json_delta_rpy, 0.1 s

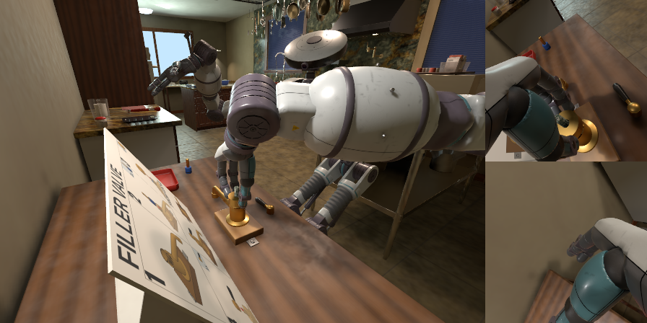R 751 -231 334, 62 69 -36, 54 -72 -44, 119, tips 21 -14 152, 30 130 154, 6 130 155. L 694 341 94, -2 2 -100, -6 100 2, 36, tips 20 -30 153, 34 -86 155, 9 -86 154. Camera 886 757 375, -41 -82 -39, -89 45 -1

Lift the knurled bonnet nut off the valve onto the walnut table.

{"left": {"position": {"x": 0.0, "y": 0.1, "z": -0.3}, "rotation": {"roll": -0.1, "pitch": -0.1, "yaw": 9.3}, "grip": 0.18, "thumb": {"thumb_x": 0.1, "thumb_y": 3.1, "thumb_z": 1.0}, "index": {"index_x": 0.3, "index_y": -1.7, "index_z": 0.7}, "middle": {"middle_x": -0.7, "middle_y": -2.1, "middle_z": 0.6}}}
